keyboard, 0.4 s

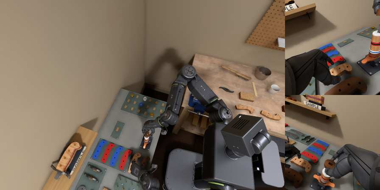R 20 931 279, -16 91 -39, -94 -2 35, 14, tips 14 21 104, 12 57 105, 6 37 53, -9 36 47, -18 36 43. L -35 1039 127, 10 92 39, 93 5 -37, 24, tips 13 -14 104, 13 -64 106, 6 -36 62, -8 -34 55, -18 -33 50. Base. Camera 1122, -1 86 51, 100 1 0

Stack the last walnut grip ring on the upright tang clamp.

R> f6 w1 i1 q3 j1 x14
